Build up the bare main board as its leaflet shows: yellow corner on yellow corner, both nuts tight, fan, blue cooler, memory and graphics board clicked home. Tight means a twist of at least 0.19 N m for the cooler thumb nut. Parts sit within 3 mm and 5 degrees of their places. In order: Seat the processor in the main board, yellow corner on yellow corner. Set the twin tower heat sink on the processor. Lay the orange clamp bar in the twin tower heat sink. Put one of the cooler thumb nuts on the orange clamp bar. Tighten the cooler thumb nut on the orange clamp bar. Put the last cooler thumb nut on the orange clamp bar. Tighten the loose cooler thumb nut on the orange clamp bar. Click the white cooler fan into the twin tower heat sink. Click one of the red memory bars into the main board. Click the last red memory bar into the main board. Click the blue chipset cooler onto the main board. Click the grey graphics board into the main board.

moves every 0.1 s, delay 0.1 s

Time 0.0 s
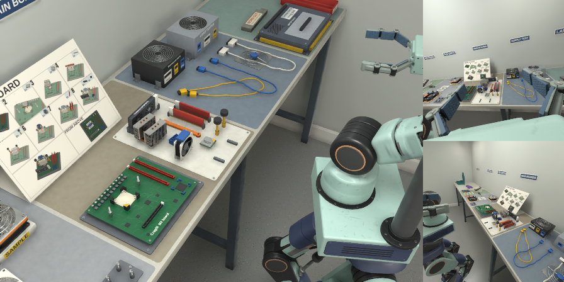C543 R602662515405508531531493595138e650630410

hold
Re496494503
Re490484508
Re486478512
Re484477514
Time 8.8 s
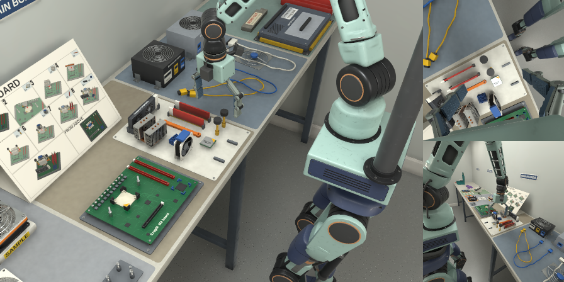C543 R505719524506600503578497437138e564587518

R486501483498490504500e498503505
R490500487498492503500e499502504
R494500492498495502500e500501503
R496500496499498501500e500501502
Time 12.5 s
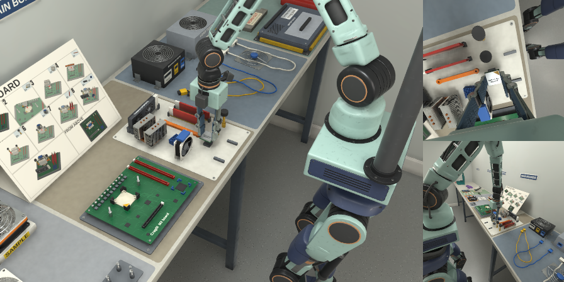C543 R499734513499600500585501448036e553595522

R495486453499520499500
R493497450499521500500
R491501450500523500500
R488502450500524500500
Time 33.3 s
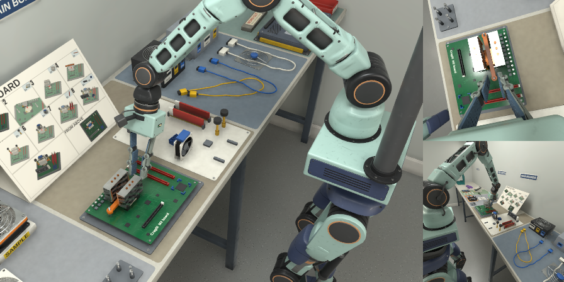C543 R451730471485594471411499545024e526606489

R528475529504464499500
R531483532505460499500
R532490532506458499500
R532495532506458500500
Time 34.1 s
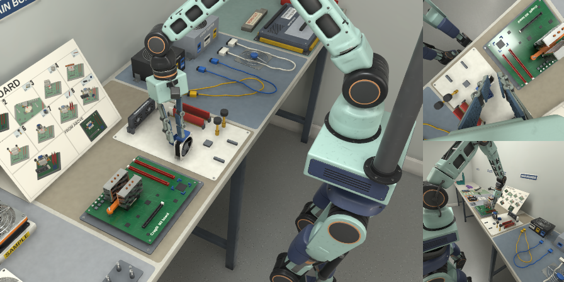C543 R476720497510598486423499436024e537597500

R531502532504459504500
R530503532503459504500
R530504532502459504500
R530505532501459505500
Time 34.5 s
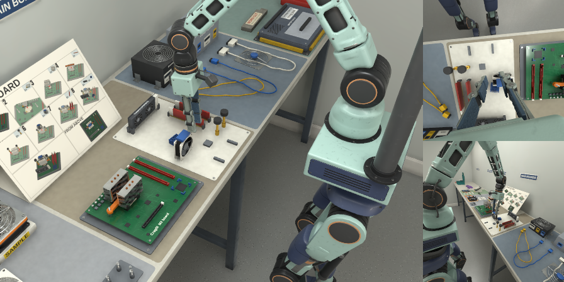C543 R490721511509600498475500403034e546592504

R530506531500460505500
R529507531500460505500
R524509526499466504500
R518512519499475503500
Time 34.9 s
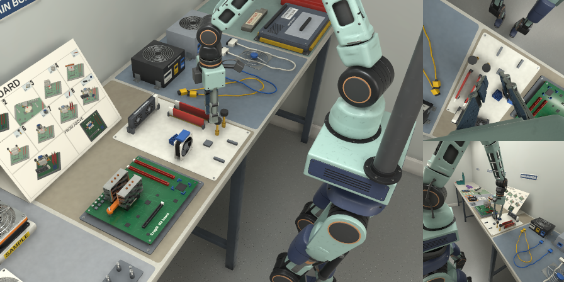C543 R503724524501600501534501406034e557587510

R511511510499485501500
R504505504500494500500
hold
hold
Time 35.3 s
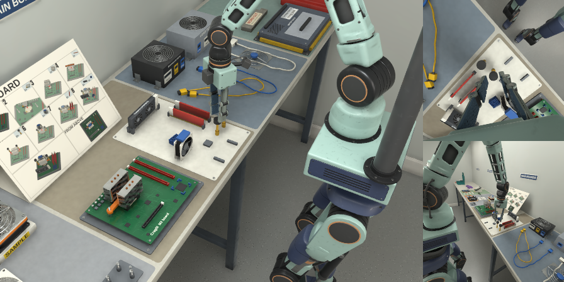C543 R507727528499600500551501414034e560588516

R500507500
R500514500
R500513499
R500506500
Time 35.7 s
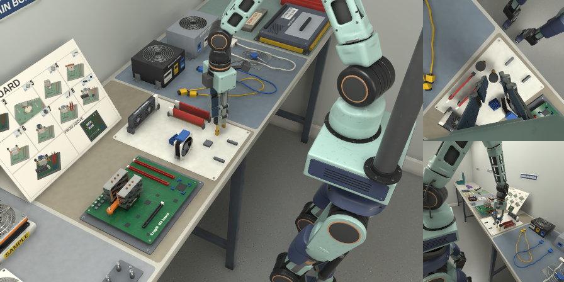C543 R507731528500600500551501414034e558589516

hold
R500501500
R500501500500500500478
hold
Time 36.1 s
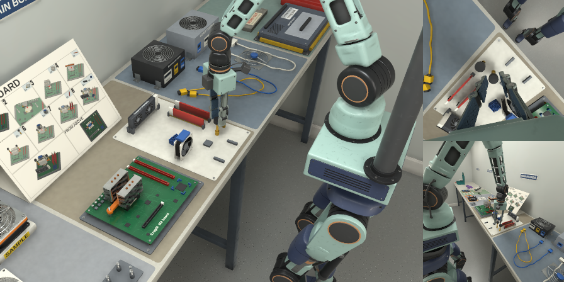C543 R507732528499600501551501414034e557590517

hold
hold
hold
hold
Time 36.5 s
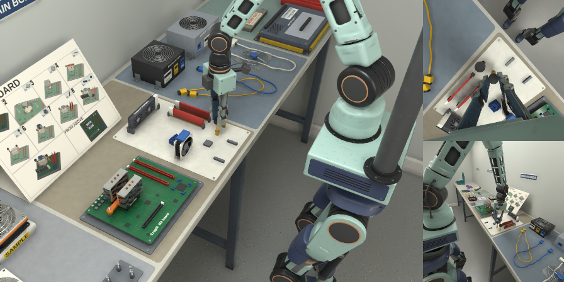C543 R507732528499600501551501414025e557590517

hold
hold
R500486500
R498472499500499500500
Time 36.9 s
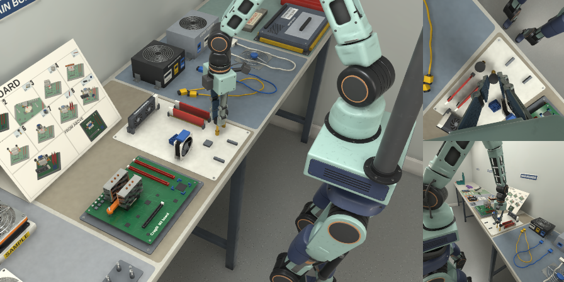C543 R507731528500600500551501414024e557590517

R494459497500496500500
R488453494500492500500
R479454488500485500500
R470462483500479499500
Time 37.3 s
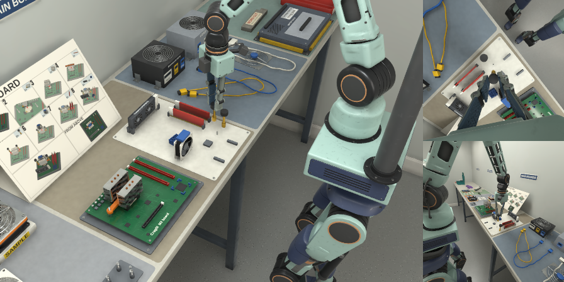C543 R503713526499600501558502419024e565584511

R460472480500474499500
R455482477499470500500
R453490474499467500500
R453494473500466500500
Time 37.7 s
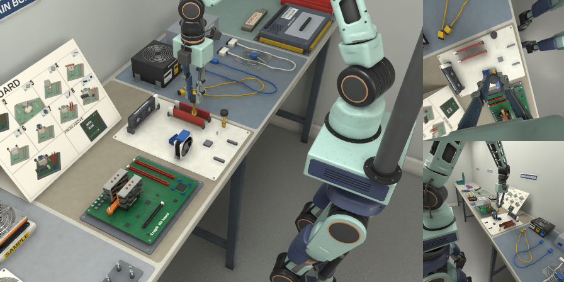C543 R486702517500600501586500448024e562585510

R454496471500466501500
R456496468500466501500
R459495466499465501500e469523503
R460495463499464501500e469524500
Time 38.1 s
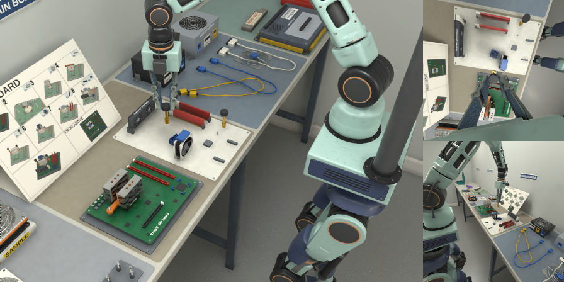C543 R466700504500600501600500498024e548594513

R463495461500464501500e469523494
R466495457500465501500
R470495455500465501500
R474495453500465501500
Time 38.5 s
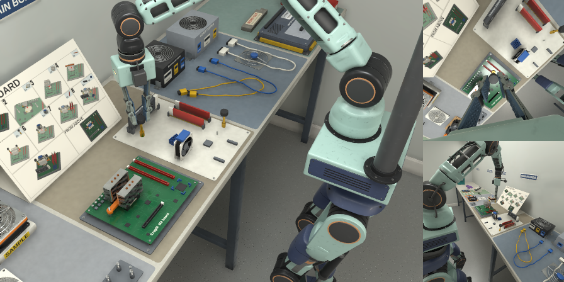C543 R450698486500600501587500549024e534604511

R478494451500465501500
R482495449500466501500
R484497448499467500500
R484501449499468500500
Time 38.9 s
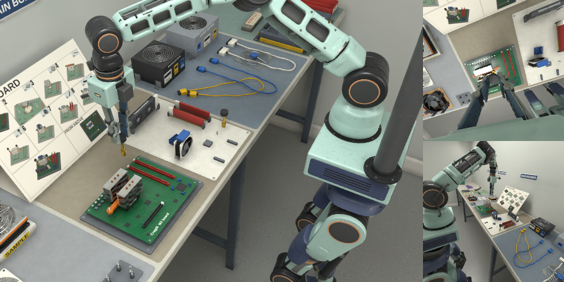C543 R441695464499600501551500586024e523614500

R485512452500469501500
R487524457500472501500
R490535467499479501500
R493542479499487501500
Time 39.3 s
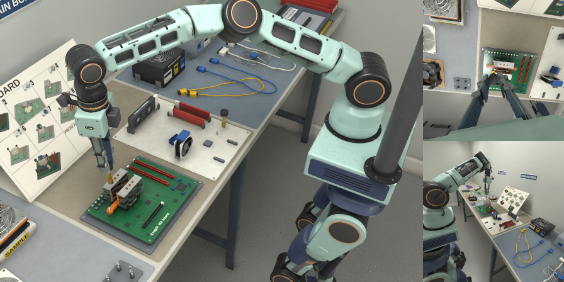C543 R435702444500600501509499600024e514625486

R496537491500494501500
R499527497500497500500
R500513499
hold
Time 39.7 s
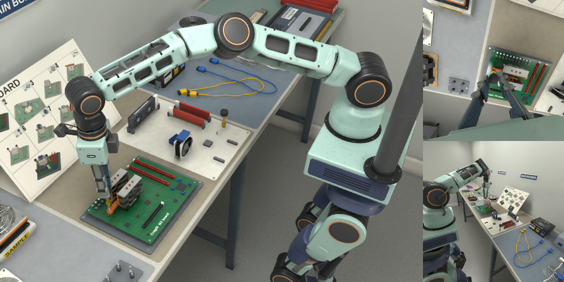C543 R434717440500600501499499600024e511634482

hold
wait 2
R500501501
R499504501
R499506501500500501500
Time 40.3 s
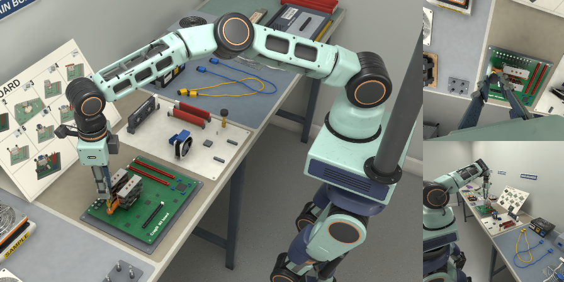C543 R434717441499600500500500600024e510634482

R499506500
R500505500
R500505500
R500504500
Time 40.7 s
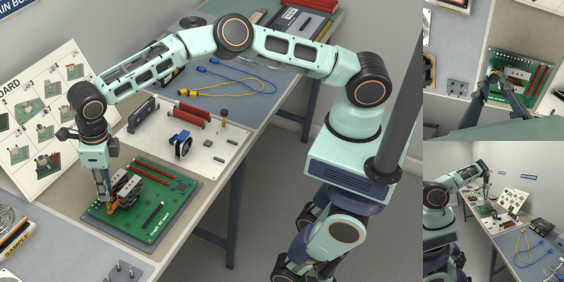C543 R433720441498600500500500600024e510635483

hold
hold
R500501500500524500500e500501500
R500501500500548500500
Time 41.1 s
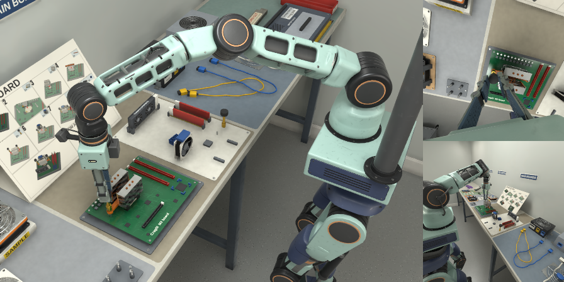C543 R433720441498600500504500600024e510635482

R500501500500557500500
R500501500500558500500
R500501500500558500500
R500501500500557500500
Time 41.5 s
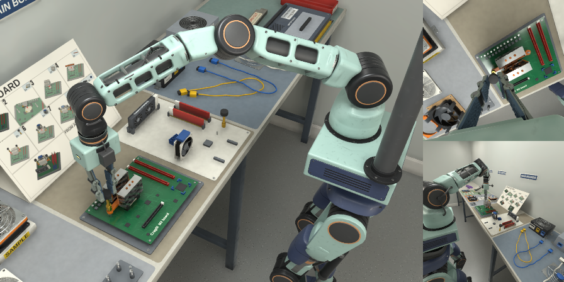C543 R433720441499600501577500564024e511634480

R500501499500557501500
R500501499500557501500
R500501499500557501500
R500501499500558501500e502495496
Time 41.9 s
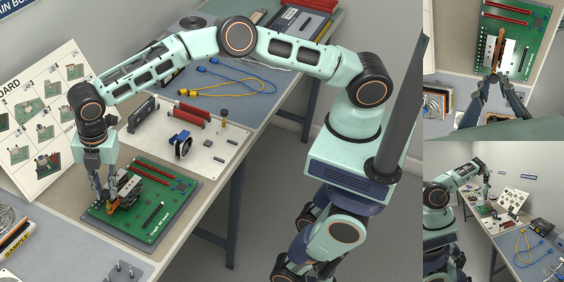C543 R433720441499600501599501484024e512632477

R499501499500558501500
R499501499500558501500
R499501499500557501500
R499501499500557501500
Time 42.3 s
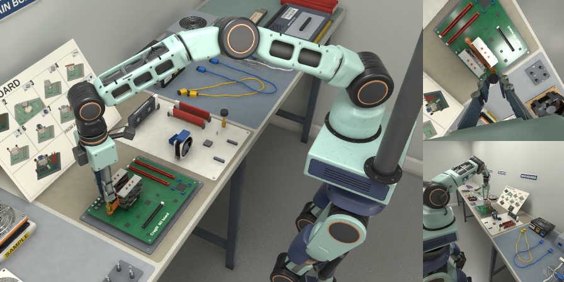C543 R434720441500600500551500414024e512630474

R499501499500557501500
R499501499500558501500
R499501499500557501500
R499501499500557501500
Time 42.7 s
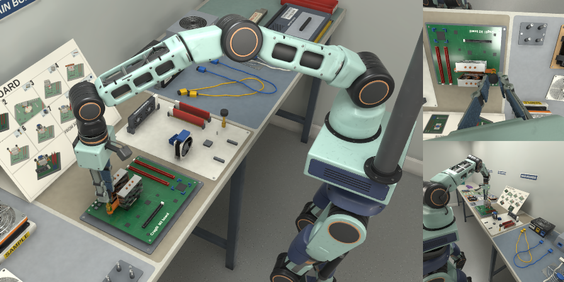C543 R434720441499600500469500405024e513628471

R499501499501557501500
R499501500500557500500
R499501500500558500500
R499500500500558500500e502499493
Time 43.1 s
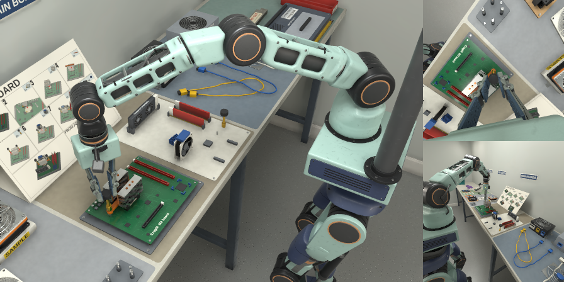C543 R433720441499600500408499461024e515627467

R499500500500558500500
R500500500500558500500
R500500499500557500500
R500500499500553500500
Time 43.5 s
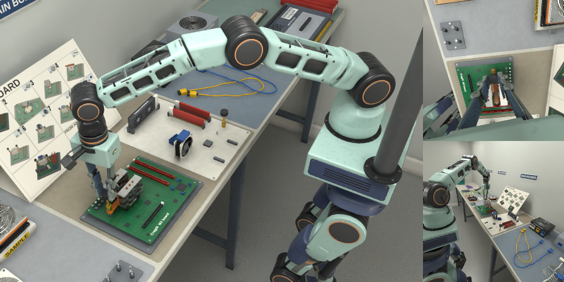C543 R433720441499600500410499544024e516627463

R500500499500534500500
hold
R500500499500502500500
hold
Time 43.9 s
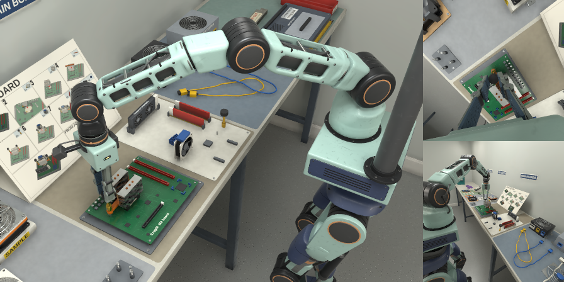C543 R433720441499600500435499576024e516627460

hold
R500500499500475500510
R500500500500450500508
R500501500500441500500
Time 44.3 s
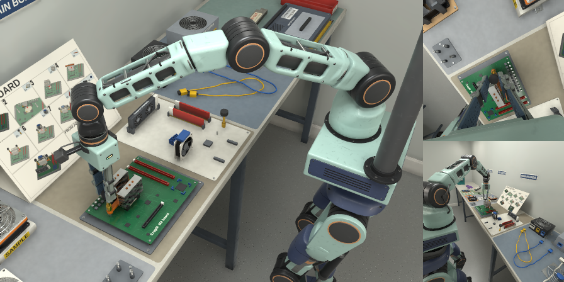C543 R433720440499600500419499558032e516627461

R500500501501440500500
R500500501501440500500
R500500501500440500500e496502514
R500501501500441499500
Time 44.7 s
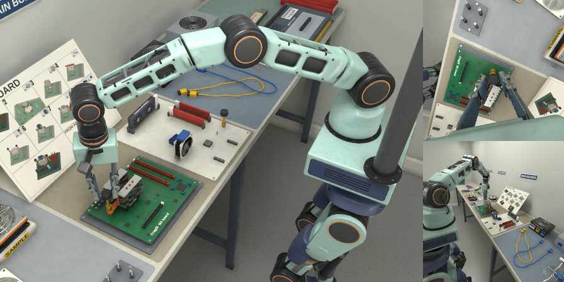C543 R433720440498600501404499473032e515627465

R500500501500441499500
R500500500500441500500
R500500500500440500500
R500500500500440500500
